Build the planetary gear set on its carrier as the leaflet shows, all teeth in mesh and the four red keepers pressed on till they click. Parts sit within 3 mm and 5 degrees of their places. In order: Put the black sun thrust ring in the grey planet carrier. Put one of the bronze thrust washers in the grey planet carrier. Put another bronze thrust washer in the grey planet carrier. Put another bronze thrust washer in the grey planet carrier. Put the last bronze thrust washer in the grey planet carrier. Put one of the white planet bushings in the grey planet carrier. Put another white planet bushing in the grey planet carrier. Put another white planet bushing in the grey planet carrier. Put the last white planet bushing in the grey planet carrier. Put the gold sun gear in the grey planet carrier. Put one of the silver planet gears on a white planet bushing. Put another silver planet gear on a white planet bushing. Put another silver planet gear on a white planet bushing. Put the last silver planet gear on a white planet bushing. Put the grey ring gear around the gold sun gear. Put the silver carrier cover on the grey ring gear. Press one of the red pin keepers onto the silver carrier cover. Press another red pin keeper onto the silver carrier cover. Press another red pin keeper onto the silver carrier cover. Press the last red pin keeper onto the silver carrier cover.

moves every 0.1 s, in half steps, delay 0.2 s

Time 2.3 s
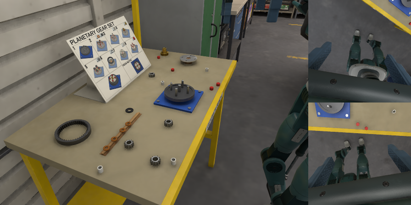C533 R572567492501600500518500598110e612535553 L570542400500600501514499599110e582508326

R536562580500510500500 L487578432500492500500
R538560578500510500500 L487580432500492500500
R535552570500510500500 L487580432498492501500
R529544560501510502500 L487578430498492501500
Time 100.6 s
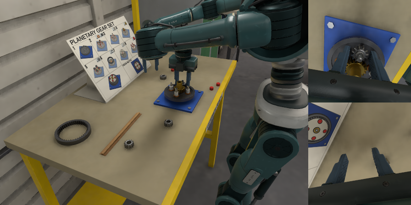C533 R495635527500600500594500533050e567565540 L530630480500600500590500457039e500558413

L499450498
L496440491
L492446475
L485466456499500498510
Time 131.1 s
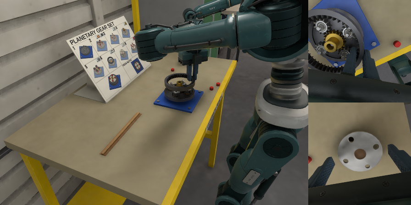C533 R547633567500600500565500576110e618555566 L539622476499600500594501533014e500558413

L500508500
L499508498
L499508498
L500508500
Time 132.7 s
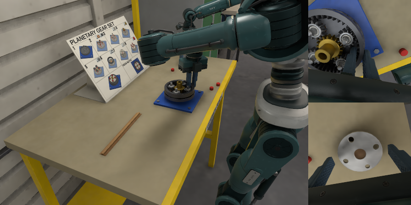C533 R547633567500600500565500576110e618555566 L539631477497600499593503535014e502563414

hold
L500496500
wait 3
R505510496 L500500500500500500514
R508520494 L500500500500500500504
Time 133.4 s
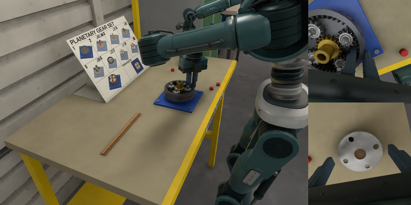C533 R547633567500600500565500576110e618555566 L539631477497600499593503535014e502563414

R506520495
R502514499
R498508501
R498506501
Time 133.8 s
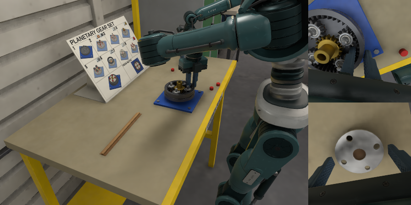C533 R548636566500600500565500576110e618556566 L539631477497600499593503535018e502563414

L500490500
R500502500500500500477 L499478498
L497460495
L497446488500500500522
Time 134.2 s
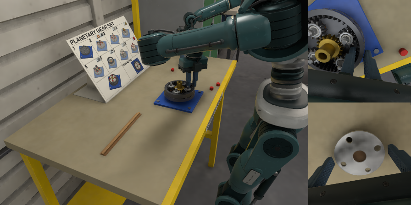C533 R548637566500600500565500576108e618556566 L539629477497600499593503535018e501562414

L493444472
L489454454
L484466436
L482476422
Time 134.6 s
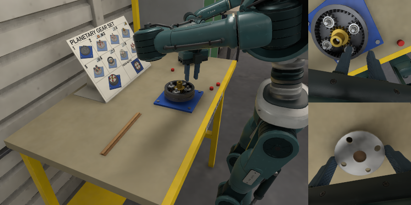C533 R548637566500600500565500576097e618556566 L537617471497600500593503535040e498556408

L479484412e481478411
R501498497 L478488406
R499490494 L478488404
R498480487 L478488404
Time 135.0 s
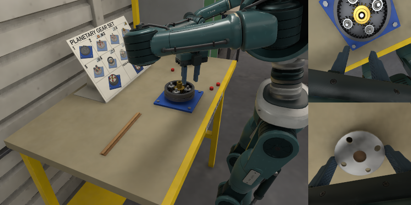C533 R548637566500600500565500576097e618556566 L533613452497600500594503535040e494552389

R490472462 L478488406
R484470435 L481490411
R477472413 L483494424
R478478404 L484498441
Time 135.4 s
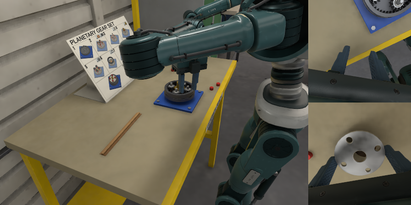C533 R546632558500600500565500576097e617555566 L528611432497600500593503535040e497549364

R478480400 L489504459
R478480400 L495510476
R476478401 L497510490
R476478401 L499508498
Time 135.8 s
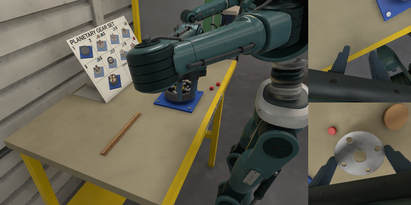C533 R541628536500600500566499576097e608557565 L526611422497600500594503535040e502548352

R478480400e436504482
R478480400
R477478398
R478478400
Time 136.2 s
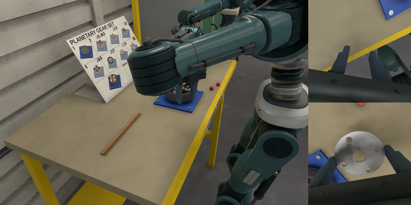C533 R536623515500600500566500576097e594559560 L526612422497600499594503535040e502549352

R477480398
R477480398
R478480400
R478482406
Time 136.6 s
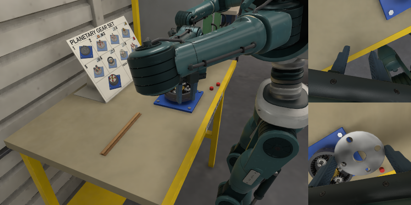C533 R531619492500600500566499576097e577561551 L526612422497600499593503535040e502549352

R481490416
R484500430
R490514456
R496522478
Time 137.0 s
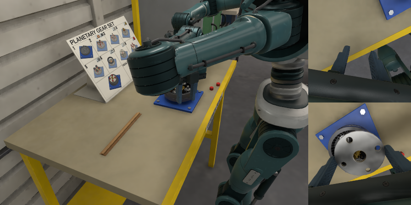C533 R527617474500600500566499576097e564562539 L526612422497600499593503535040e502549352

R498518492
R499510498
R500504500
hold
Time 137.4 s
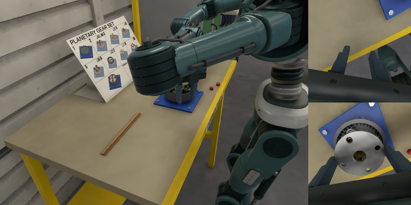C533 R526620471500600500565500576097e563564536 L526612422497600499594503535040e502549352

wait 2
R500502500501502502500
R498506501
R500508500
R500508500
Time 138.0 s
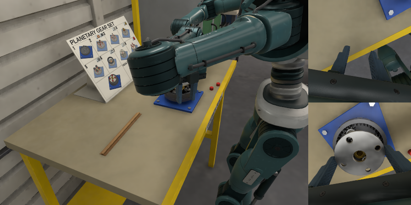C533 R526621471500600500566500575097e563564536 L526612422497600499594503535040e502549352

R500508500
R500510500
R500510500
R500510500
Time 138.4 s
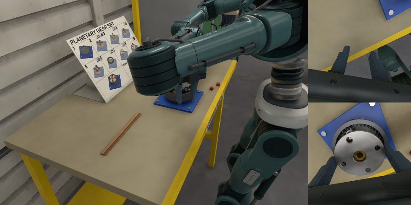C533 R526623471499600500566500575097e563565536 L526612422497600499593503535040e502549352

R500510500
R500510500
R500508500
R500508500
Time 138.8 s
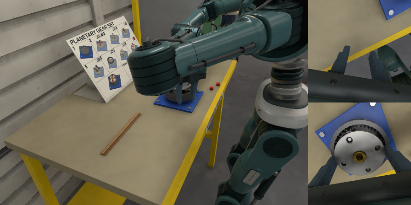C533 R526625471500600501566500575097e564566536 L526612422497600499593503535040e502549352

R500510500
R500510500
R500508500
R500506500
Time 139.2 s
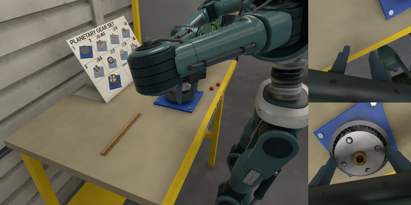C533 R526627471499600500566500575097e564567535 L526612422497600499594503535040e502549352

R500504500
hold
hold
R500500500
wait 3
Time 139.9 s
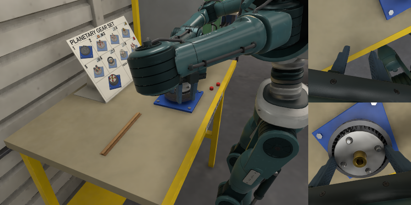C533 R526628471500600501566500575097e564568535 L526612422497600499594503535040e502549352

R500500500500500500514
R500500500500500500507
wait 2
R500496500
R500488500
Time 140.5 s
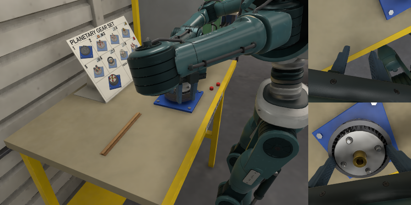C533 R526628471500600501566500575104e564568535 L526612422497600499594503535040e502549352

R501474502
R505458502
R516452506498500501460
R530462512500500500460
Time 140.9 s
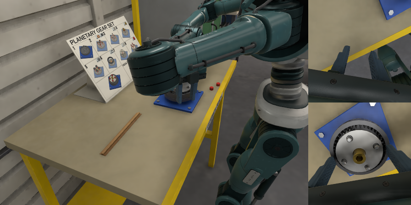C533 R527623472499600501566500575104e564565536 L526612422497600499594503535040e502549352

R545482520500500500460
R562504527499500498460
R577522534499500498460
R583530537500500500460
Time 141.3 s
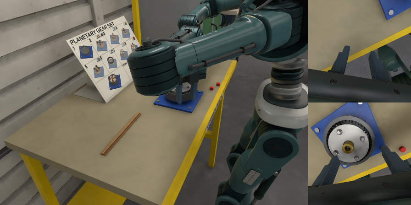C533 R536618476499600500566500575077e569563543 L526612422497600499594503535040e502549352

R586534538500498500466
R582536536
R576538532
R560538526
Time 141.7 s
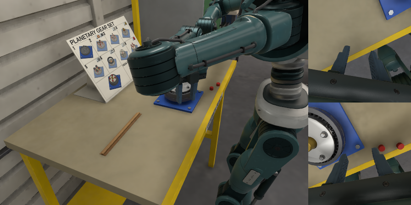C533 R555625484499600500565501576041e584566553 L526612422497600499594503535040e502549352

R544538521
R523534511
R509526505
R503516501
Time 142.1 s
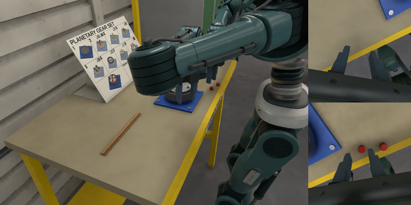C533 R564633488499600500565501576034e594569557 L526612422497600499593503535040e502549352

R501508502
hold
hold
hold
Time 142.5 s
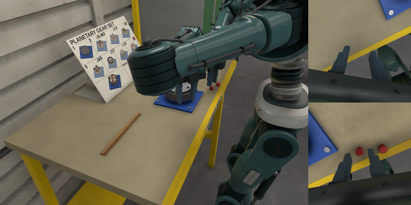C533 R565635488499600500565501576034e594570557 L526612422497600499593503535040e502549352

R499506498
R501514497
R501516497
R501516497
R501518497
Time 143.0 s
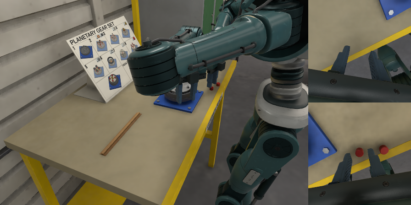C533 R565638488499600500566501576034e594571556 L526612422497600499594503535040e502549352

R500520500
R498516501
R500510500
hold
